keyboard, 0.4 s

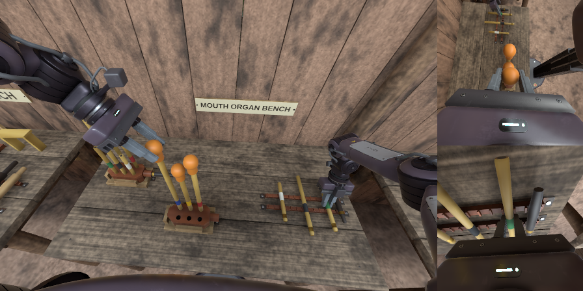R 453 710 287, -3 93 -37, 100 0 -8, 15. L -144 304 249, 60 80 -8, -12 -1 -99, 35. Base. Camera 733, 0 76 65, 100 0 0

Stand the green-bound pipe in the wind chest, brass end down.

R> x15 L> a2 f8 j1 x35
